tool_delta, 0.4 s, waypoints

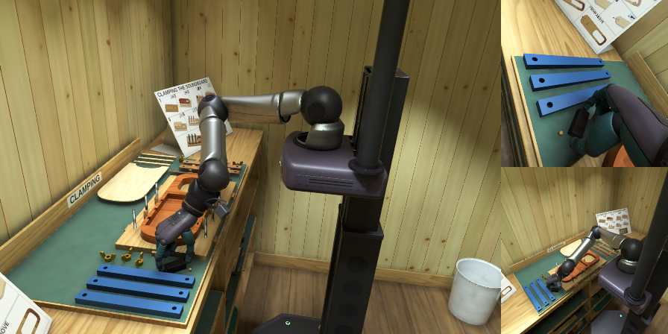R -159 612 775, 0 100 0, -85 0 -53, 35, tips 15 12 125, 15 81 125, 6 43 75, -10 40 66, -21 40 59. Base. Camera 647, 2 41 91, 100 -5 0

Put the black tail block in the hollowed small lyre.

R500500500500500500493t500505500i500493500m500500500r500500500l500500500
